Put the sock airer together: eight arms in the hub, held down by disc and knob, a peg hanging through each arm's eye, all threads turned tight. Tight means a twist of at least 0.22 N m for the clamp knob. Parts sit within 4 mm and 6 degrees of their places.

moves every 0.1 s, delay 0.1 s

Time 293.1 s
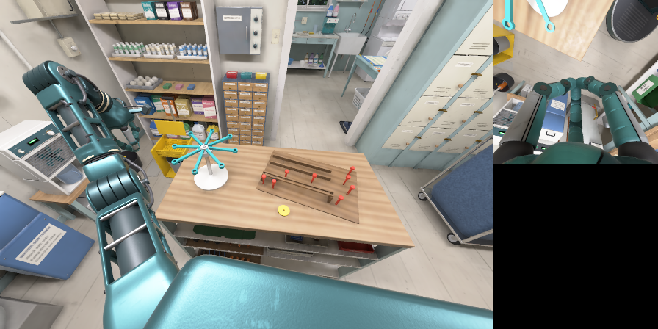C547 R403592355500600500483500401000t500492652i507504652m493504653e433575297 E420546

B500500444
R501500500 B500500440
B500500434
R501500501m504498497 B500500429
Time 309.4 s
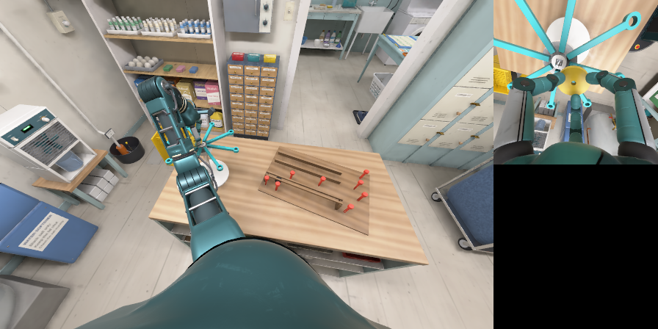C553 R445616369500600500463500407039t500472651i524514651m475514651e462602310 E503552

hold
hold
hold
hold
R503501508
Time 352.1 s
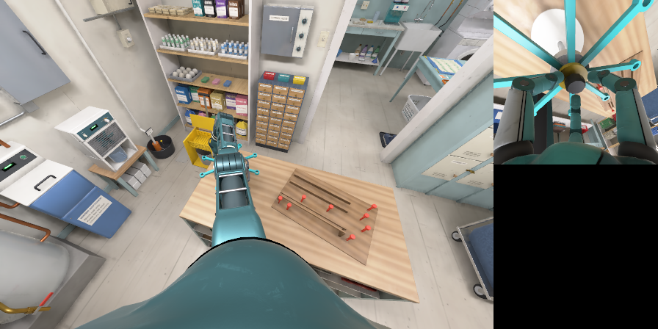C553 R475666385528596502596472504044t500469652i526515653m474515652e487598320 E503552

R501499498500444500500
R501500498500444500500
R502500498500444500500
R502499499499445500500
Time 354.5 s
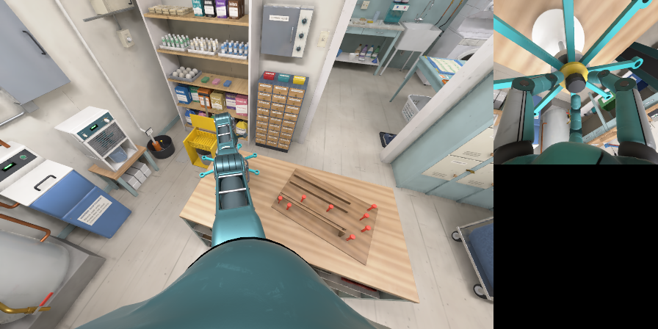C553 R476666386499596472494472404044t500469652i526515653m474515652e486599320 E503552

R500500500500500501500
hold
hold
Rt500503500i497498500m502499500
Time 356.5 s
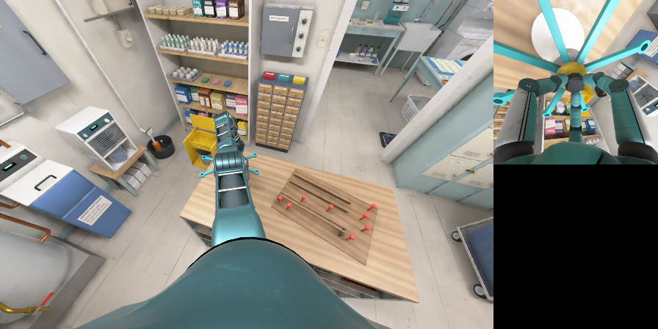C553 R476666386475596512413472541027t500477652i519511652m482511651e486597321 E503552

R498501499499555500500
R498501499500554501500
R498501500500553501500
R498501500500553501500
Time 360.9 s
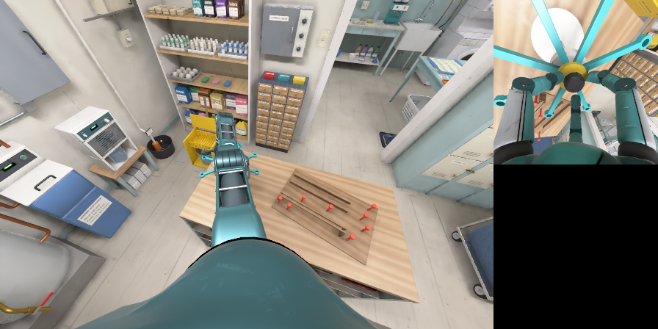C553 R476666385505596528518472594044t500470652i527515653m474515652e487596321 E503552

R501501500500447499500
R501500501500446499500
R501500500500445500500
R501499501500445500500
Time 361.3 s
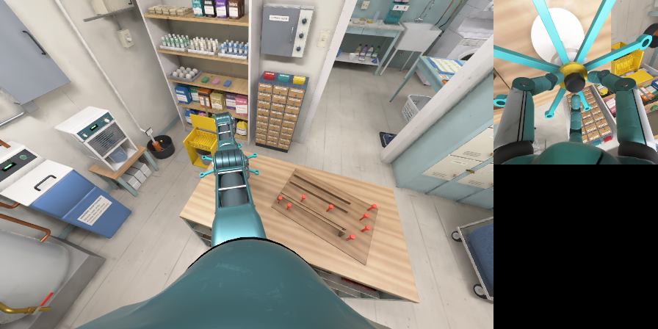C553 R476666385484596523446472579044t500470652i527515653m474515652e486596321 E503552

R501500501500444500500
R500500502500444500500
R500501502500444499500
R500500502501444499500
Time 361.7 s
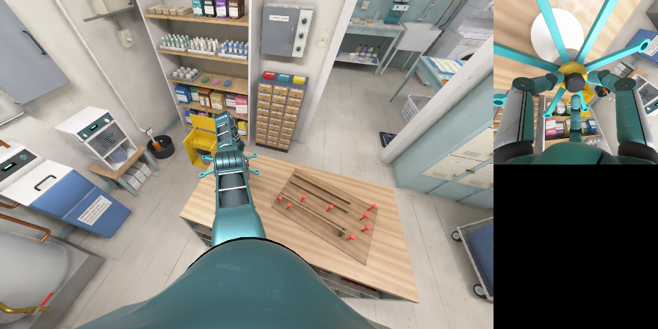C553 R476666385472596504405471514044t500470652i527515653m474515652e486596321 E503552

R499500502500444500500
R499500502500444500500
R499499503501444500500
R499501501501444500500
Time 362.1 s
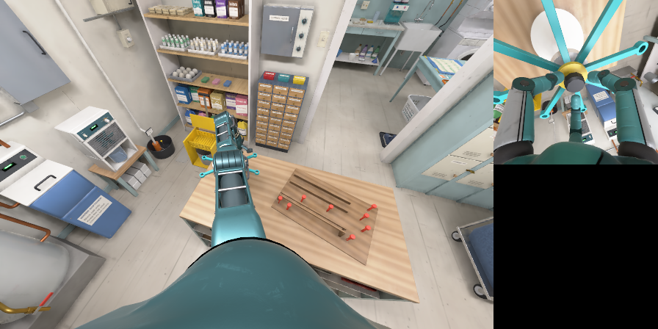C553 R476666386478596482426472439044t500470652i527515653m474515652e486597321 E503552

R498500501500448500500
R499500501500455500500
R499500501501468500500
R500500501501480501500
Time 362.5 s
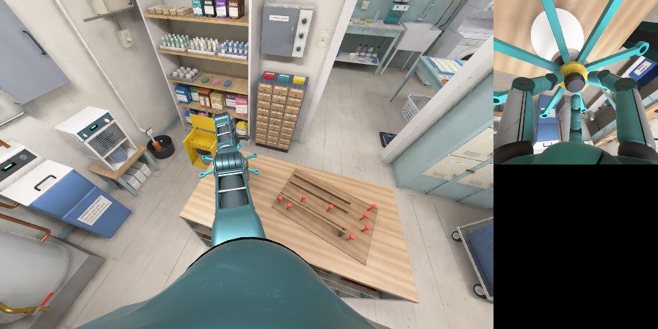C553 R476666386494596472478471407044t500470652i527515653m474515652e486598321 E503552

R500500500500491501500
R501500500
R500500500500500500500
hold
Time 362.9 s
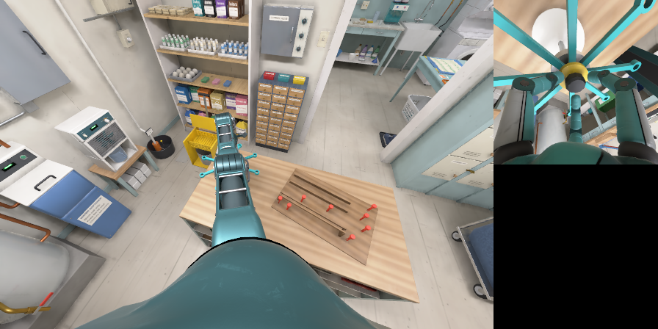C553 R476666386499596472496472404044t500470652i527515653m474515652e486599320 E503552

Rt500503500i497498499m502499500
Rt500505500i495497499m504498500
Rt500505500i495497500
Rt500505500i496498500m504498500
R501500500500501500500t500505500i496498500m504498500
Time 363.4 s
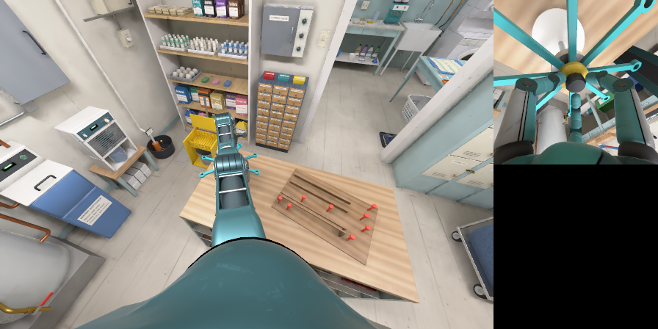C553 R476666386499596472496472404036t500474652i523513652m476514652e487599320 E503552

R501500500500507500500t500500499i500500499m504498500
R501500499500516500500t500499500m501499500
R501500498500530500500t500509497i489494496m509495496
R502501498499543500500t500518493i480488490m518490490
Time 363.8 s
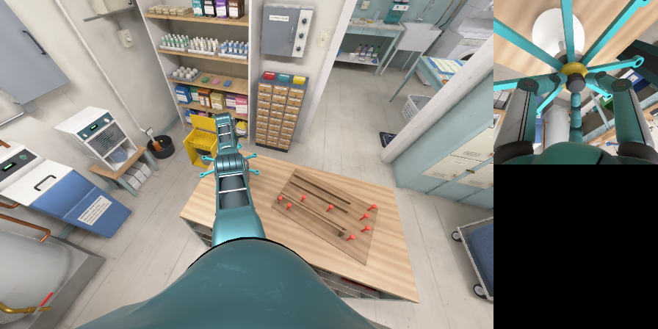C553 R476666386495596473485472405034t500474652i522513652m479512653e487599320 E503552

R502501499499551500500t500519492i480488490m519489490
R501501498500555499500
R501501498500556499500t500519491i480488489m519488489
R500501498500556500500t500521490i478487487m522487487
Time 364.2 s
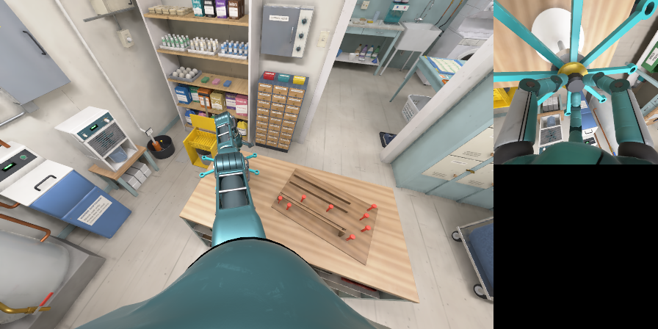C553 R476666386478596482427472438027t500477652i519511651m481511651e486598320 E503552

R500501498499557500500t500522489i476486485m522487486
R499501498499557500500i477486486m522487487
R499501498499556500500i477486486m522487487
R498501498500556500500
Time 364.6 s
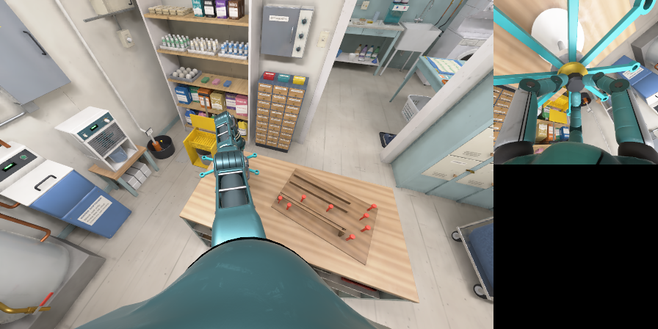C553 R476666386472596507407472522026t500477652i518511651m482510651e486596322 E503552

R498501499500556500500
R498501499499555500500
R497501500499554500500
R497501500499554501500i477485486m521487487
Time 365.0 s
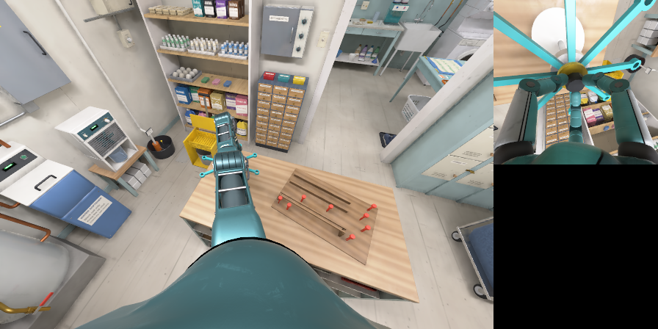C552 R476666386487596525452472583026t500477652i518510651m482510651e486595322 E503552

R498501501500553501500i477485486m521487487
R498501501500553501500i478485486m521486487
R498501501500554501500i478485486m521486488
R498501502500555501500i478485486m520486488
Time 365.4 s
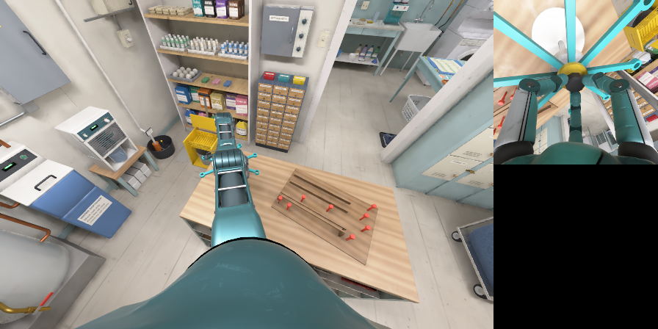C553 R476666385506596528516472595026t500477652i518510651m482510651e486595322 E503552

R498501503500556501500i478485486m520486488
R499501503501557501500i478485486m520486487
R499501503501557501500i478485486m520486487
R500501503501557501500i478485486m520486488
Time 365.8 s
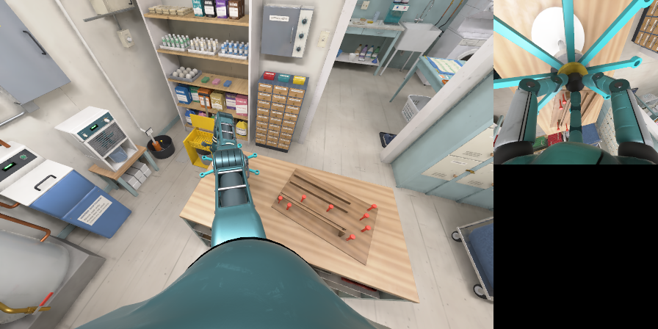C553 R475666385525596515580471553026t500477652i518510651m482510651e486596321 E503552

R501501503501556501500i478484486m520486488
R501501503501557501500i478484486m520486488
R502501503501557501500i478484486m520486488
R502501502501555501500i478484486m520486488
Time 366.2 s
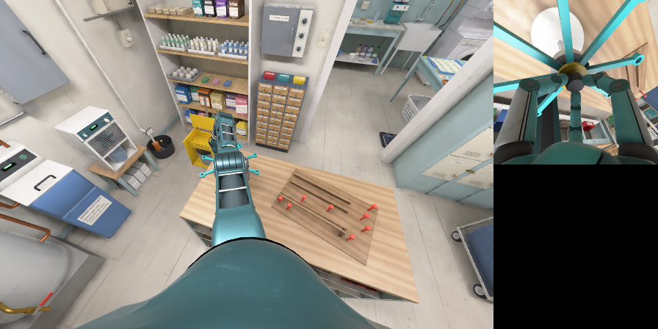C553 R475666385528596492593471476026t500477652i518510651m482510651e487597321 E503552

R502502502501552500500i479484486m520486488
R502502501501545500500i479484486m519485488
R501501501501533500500i479484486m519485488
R501501501501520500500i479484486m519485488
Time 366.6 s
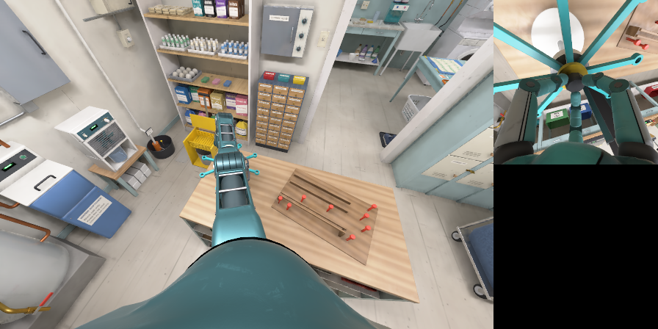C553 R476666386515596476551472419026t500477652i518510651m482510651e487598320 E503552

R500502500500510500500i479484486m519485488
Ri479483486m519485488
R500501500i479483486m519485488
Ri479483486m519485488
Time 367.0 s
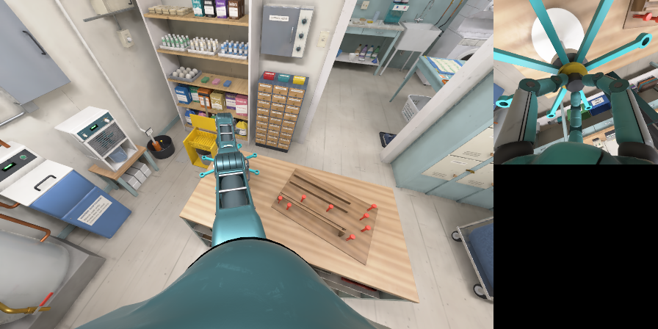C553 R475666386510596473535472411026t500477652i518510651m482510651e487598321 E503552

Rt500517492i484487490m515488491
Rt500506498i494495498m505496498
R500501500501499500500t500499500i501500500m499500500
Rt500499500
R500502500500499500500t500499500i501501500m499501500
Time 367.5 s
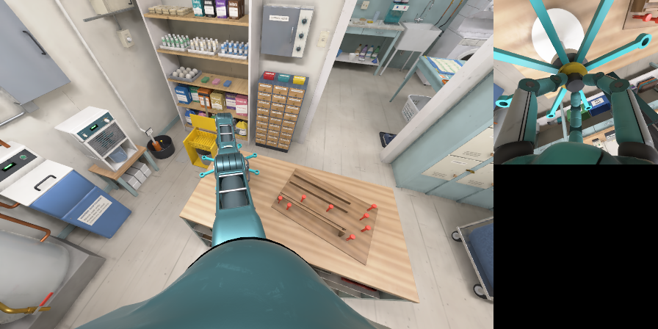C553 R476666386510596474535472411030t500475653i519511652m481511651e487598320 E503552

R500502500500493500500t500498500i501501500m499501500
R499501500500484500500t500495499i504502500m496503500
R499501499500470500500t500494499i506503500m494503500
R498500499500457500500i506504501m494504501
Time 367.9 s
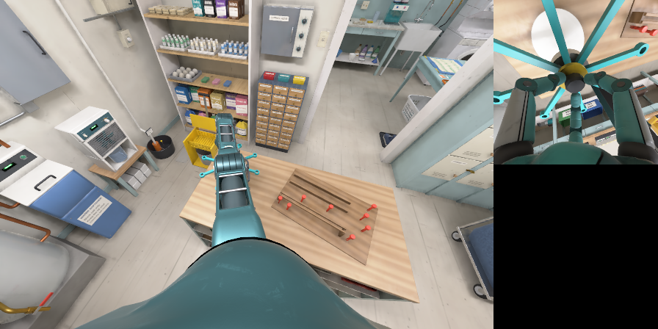C553 R475666386516596477555472422038t500471652i523513651m477513651e487598320 E503552

R499500499500449500500t500499500i504502501m497502501
R499499498500445501500t500500501
R500499498500444501500
R500499498500444500500
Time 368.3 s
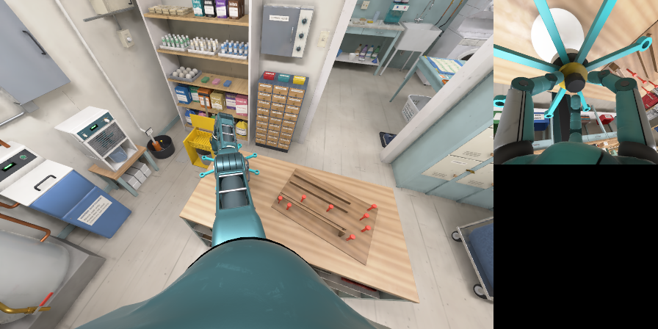C553 R475666385528596496595472484044t500469653i526515652m474515652e487598320 E503552

R500500498500444500500
R500500498499444500500
R501499498499444500500
R502499498500444500500
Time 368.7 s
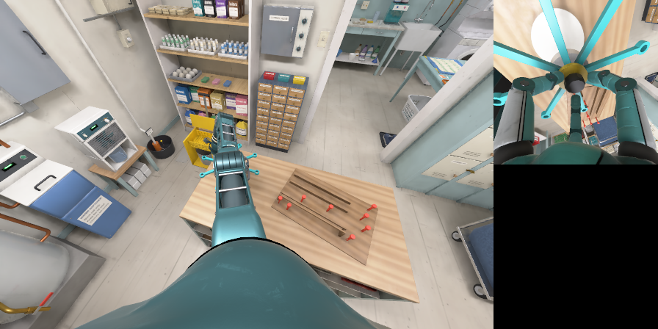C553 R475666385524596515581472551044t500469653i526515652m474515652e487597321 E503552

R502500498500444500500
R502500499499446500500
R501499499499450500500
R501500499500457500500
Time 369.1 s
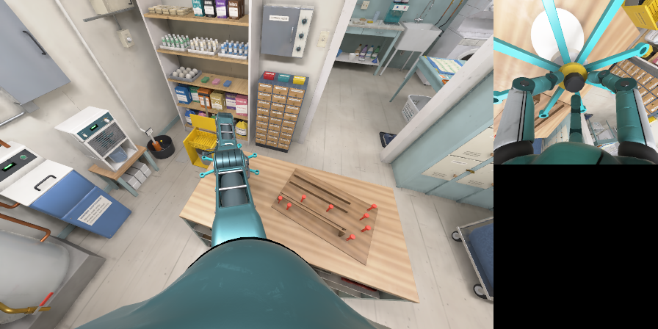C553 R476666385503596528511472595044t500469653i526515652m474515652e486595322 E503552

R501500499500468500500
R501500500500480500500
R500500500500491499500
hold
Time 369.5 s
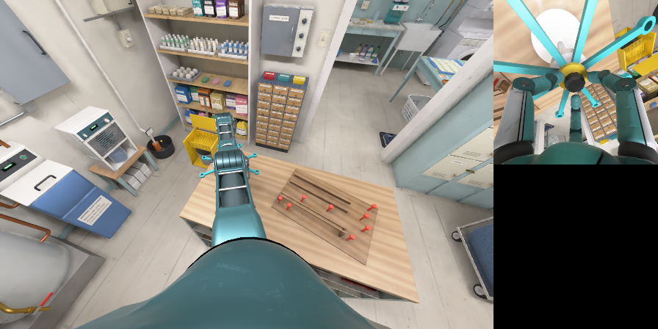C553 R476666385494596527479472594044t500469653i526515652m474515652e486596321 E503552

R499500500500500500500
R500500500
Rt500503500i498499500m502499500
Rt500506500i496498500m504498500
hold
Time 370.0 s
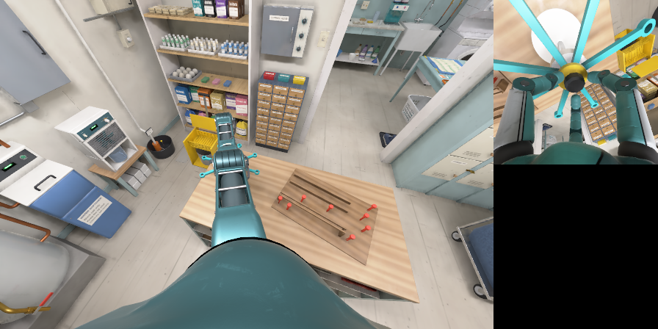C553 R476666385494596527479472594044t500470653i526515652m474515652e486596321 E503552

Rt500506500i496498500m504498500
R500500500500501500500t500501500i496498500m504498500
R499500500500507500500i496498500m504498500
R499500500500515500500i496498500m504498500
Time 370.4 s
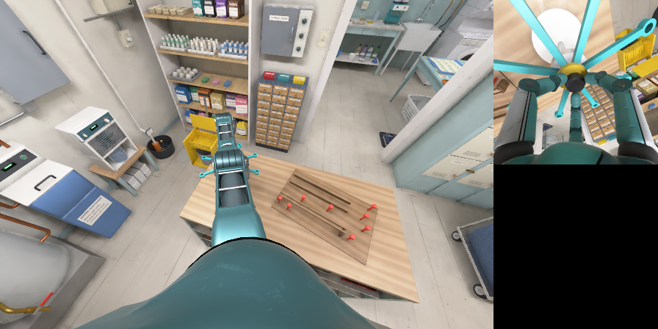C553 R476666385494596527480472594033t500475653i522512653m479512652e486596322 E503552

R499500500500529500500t500505498i496498498m504498498
R498500501500541500500t500514494i487492493m514492493
R498500501500549500500t500522490i478487486m523487486
R498500501500554500500t500523489i476486485m525485484
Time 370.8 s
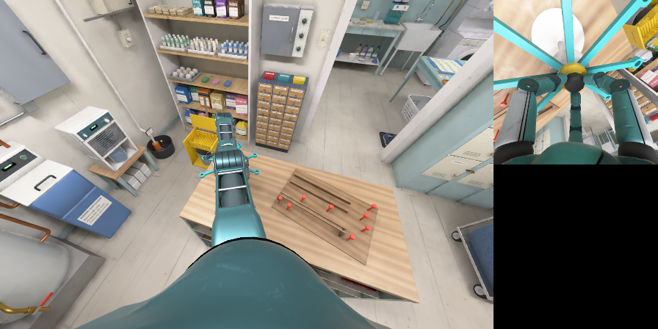C553 R475666385508596527526472592029t500476652i519511651m481511652e486595322 E503552

R499500502500556500500m524486485
R499501502500556501500i479487488m521487488
R499501502500556501500t500523489i479487488
R500501502500557501500i479487488
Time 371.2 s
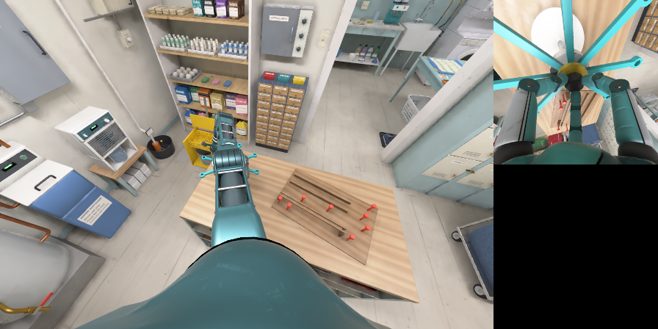C553 R475666385525596513585472544024t500477652i517510650m484509650e486596322 E503552

R500501503500557500500
R501501502501557500500i479487488m520487488
R501501502501556500500i479487487m520487487
R502501502501555500500i480486487m520487487
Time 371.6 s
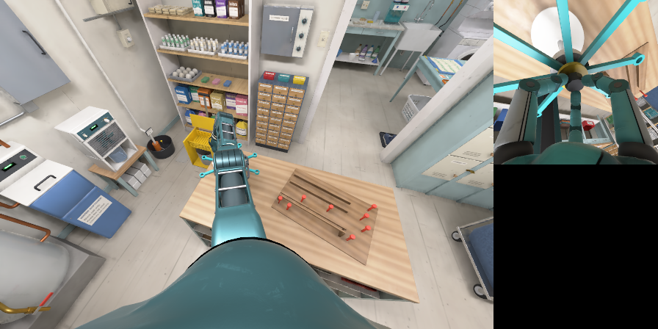C553 R475666385528596492593471476024t500477652i517510651m484509651e486596321 E503552

R502501502501552500500i480486487m519487487
R502501501501545500500i480486487m519487487
R501501501501533500500i480486487m519486487
R501501501501520499500i480486487m519486487
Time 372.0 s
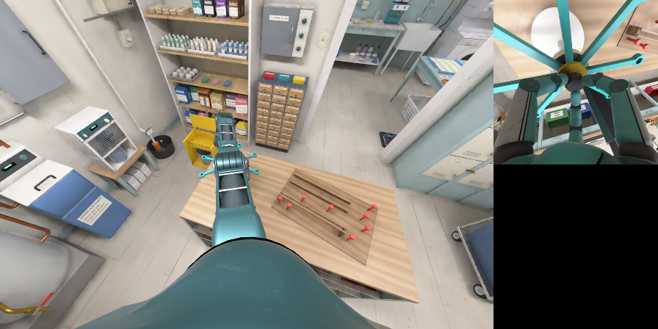C553 R475666386513596475547471416024t500477652i517510651m484509651e487597321 E503552

R500501501501510499500i480486487m519486487
Ri480486487m519486487
Rt500523488i481485487m519486487
Ri481485488m519486487
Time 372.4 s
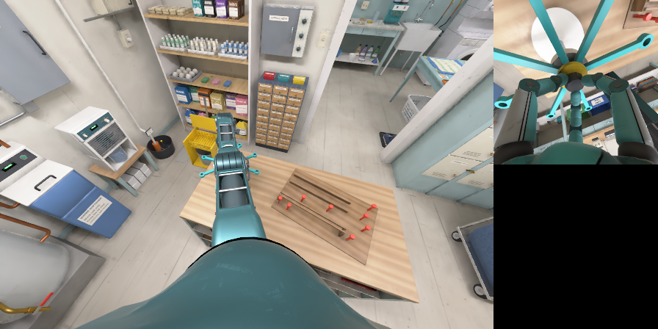C553 R475666386510596473535472411025t500477652i517510651m484509651e487597321 E503552

Rt500518492i485489492m515489491
Rt500506498i495496498m505496498
R500501500t500499500i501500500m499500500
Rt500499500m499501500
R500501500501499500500t500499499i501501499m498501500
R500501500501496501500t500498499i501501499m497502500
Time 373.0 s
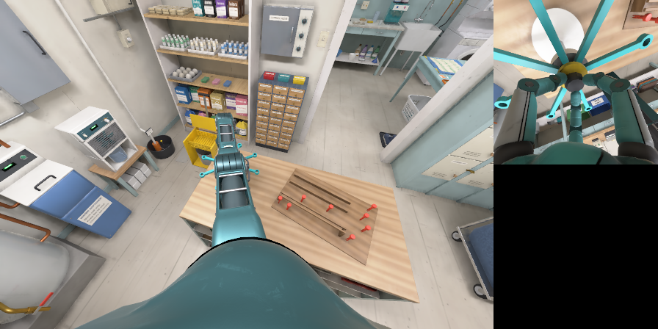C553 R476666386510596474535472411028t500475653i519511651m483510651e487598320 E503552

R500501500501491503500t500495500i505503500m493504501
R500502499503482506500i506504501m491505502
R501502499504475508500i507504502m491505502
R502502499505470509500i503502501m496502501
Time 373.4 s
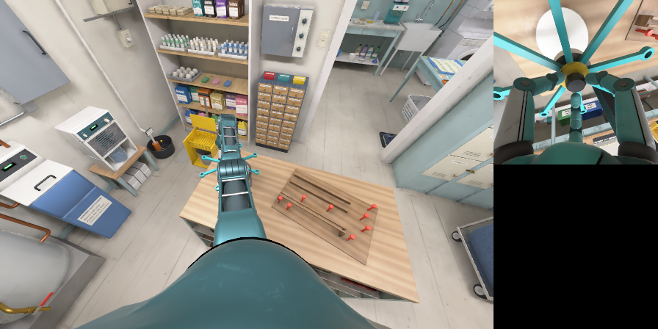C553 R475666385508598480558479421042t500470653i525514652m475514652e490605318 E503552

R501500499506466509500i501501501
R501501498507465508500
R501501499507466507500
R501502499506469506500
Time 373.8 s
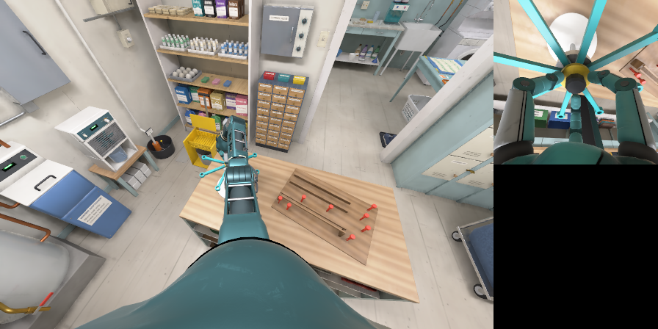C553 R475667385504600493591494459044t500470653i526515652m474515652e494608316 E503552

R500502499505473505500
R500501500504480503500
R501500500503488501500
R501500500501495500500
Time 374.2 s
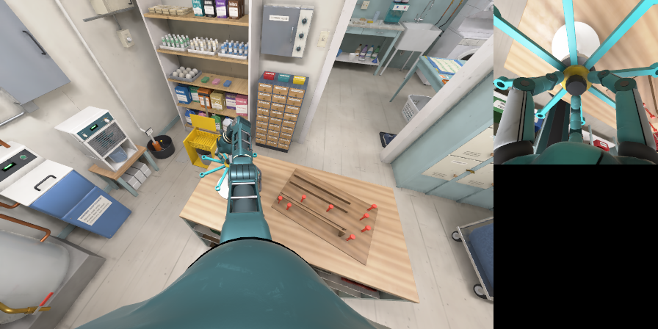C553 R476667385500600500599500487044t500470653i526515652m474515652e496607317 E503552

hold
R500499500
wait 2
Rt500503500i498499500m502499500
Rt500506500i496498500m504498500
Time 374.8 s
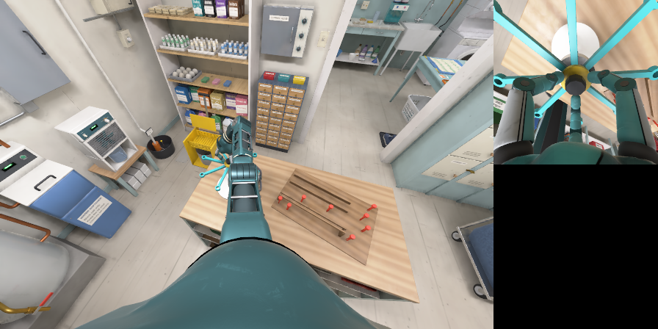C553 R476667385500600500599500489043t500470653i526515652m474515652e496606318 E503552

Ri496498500
Rt500506500i496497500m504498500
R500500500500504500500t500506500i496497500m504498500
R500500500500510500500t500501499i496497500m504498500
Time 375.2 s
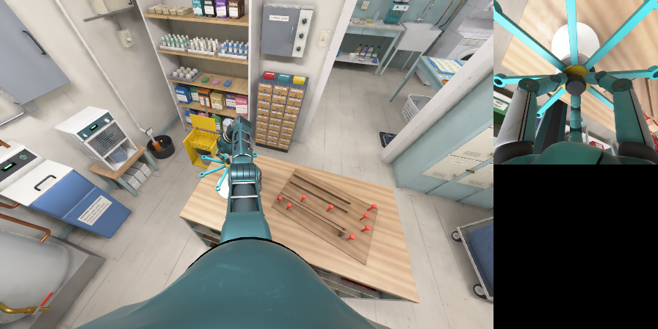C553 R476667385500600500599500486032t500476653i522513653m478513652e496607317 E503552

R500500500500519500500t500500499i499500500m504498500
R501500500500527500500t500509496i490494495m509495496
R500500499500531500500t500518493i480489489m519489490
R499500500501533500500t500525489i474485484m526485484
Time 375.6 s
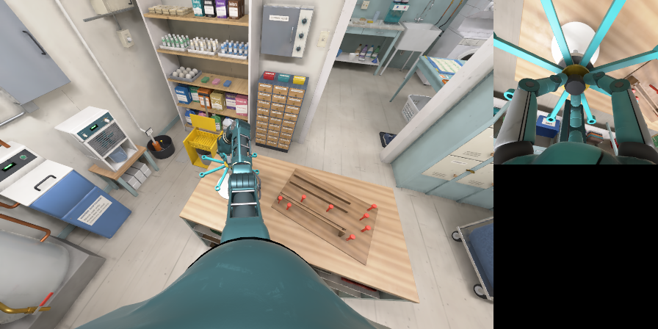C553 R476667385500600499588500453029t500477653i519511652m480511652e495615312 E503552

R499500500501533500500t500519492i482489490m518489490
R499499500500533500500m518489490
R499499501500531500500t500520491i480488489m521487488
R499499501500528500500t500523489i477486486m523486486
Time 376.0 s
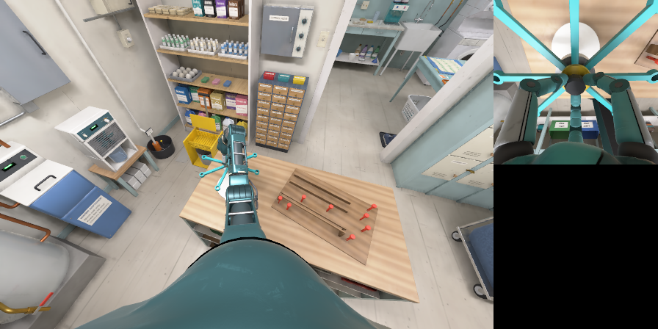C553 R476667385500600499561500421028t500477653i519511652m480511652e493621307 E503552

R499499501500521499500i476485485m524485484
R499499501500514499500t500524488i476485485m524485484
R499499501500507500500t500523489i476485486m524485485
hold
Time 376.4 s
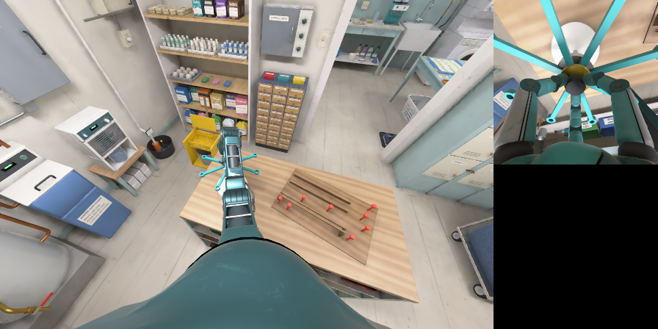C553 R476667385500600500537500407028t500478652i519511652m481511652e491623305 E503552

R500499501i476485486m524485485
Ri477485485m524485485
Rt500518492i482489490m518488490
Rt500506498i494496497m507496497
Rt500499500i501500500m499500500
Rt500499500
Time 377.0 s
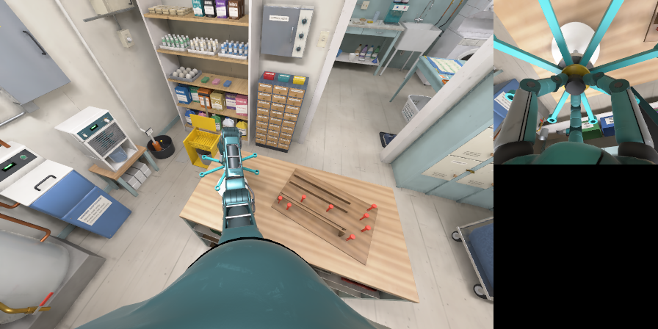C553 R476667385500600500537500407029t500477653i519511652m480512652e491623305 E503552

R499500501500499500500t500498500i501501500m499501500
R499500501500494500500t500498500i501501500m499501500
R500500500500487500500t500494500i504503500m496502500
R500500500500476500500i505503500m495503500
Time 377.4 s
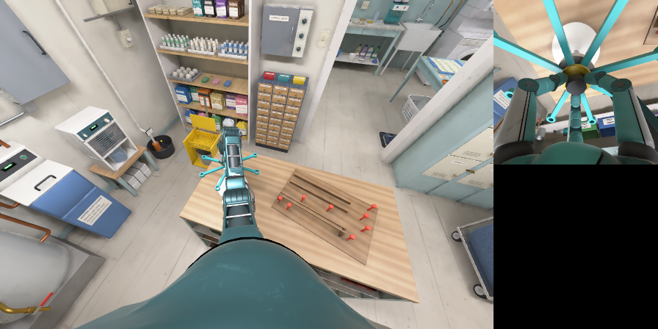C553 R476667386500600500545500411036t500473653i523513653m477513652e492623306 E503552

R500500500500466500500m496502500
R501500500500460500500
R501501500500458500500
R501500500500460500500
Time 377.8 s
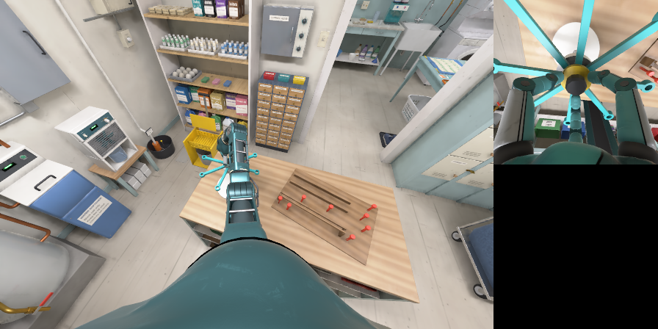C553 R476668385500600500586500448045t500469653i527515653m473515653e495617311 E503552

R500499500500464501500
R500499500500473501500
R500499500500483500500
R500500500500492500500
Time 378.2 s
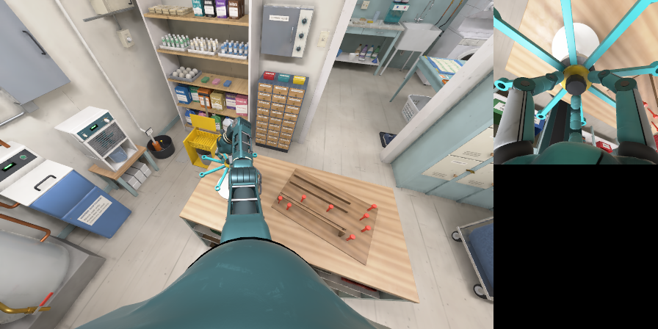C553 R476667385500600500599500487045t500469653i527515653m473515653e496608317 E503552

hold
hold
hold
Rt500506500i495497500m504497500
hold
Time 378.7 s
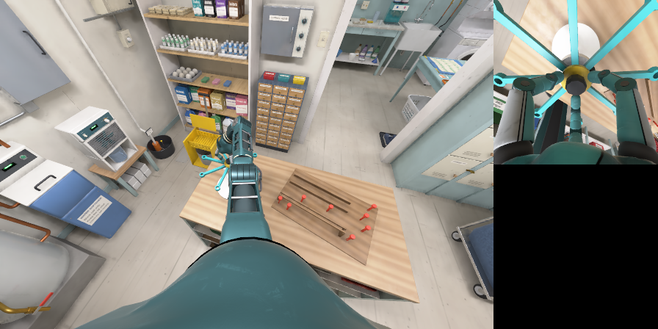C553 R476667385500600500599500489045t500469653i527515653m473515653e496607317 E503552

Rt500506500m504497500
Rt500506500i495497500m505497500
R500500500500505500500t500506500i495497500
R500500500500511500500t500501499i498499500m505497500
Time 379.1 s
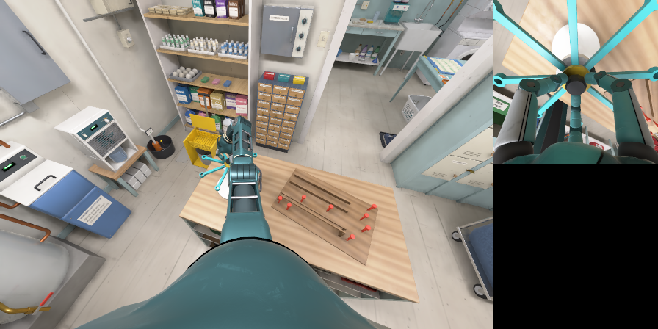C553 R476667385500600500599500488032t500477653i521512653m479512653e496607317 E503552

R501500500500519500500t500506497i494496497m506496497
R501501499500526500500t500514493i483490491m517490491
R500500500500531500500t500521490i476486486m524486486
R499500500500533500500t500523489i476486485m524486485
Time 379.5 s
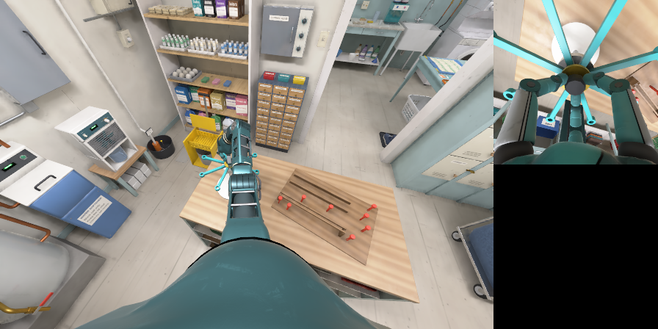C553 R476667385500600500588500453028t500477653i519511652m481511652e495616311 E503552

R499500501500534500500t500524488i476486485m525485484
R499499501500534500500i476486485
R499499501500532499500
R499499501500529499500
